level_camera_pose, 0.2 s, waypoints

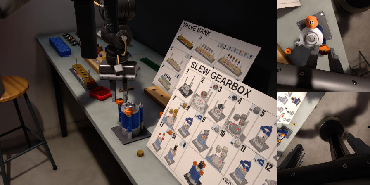R -56 123 424, 0 100 0, -16 0 -99, 110. L -67 446 833, 0 100 0, -99 0 13, 25. Camera 567, -1 46 89, 100 1 0
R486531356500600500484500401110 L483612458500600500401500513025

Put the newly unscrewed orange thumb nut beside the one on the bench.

L483611458500600500407500463000
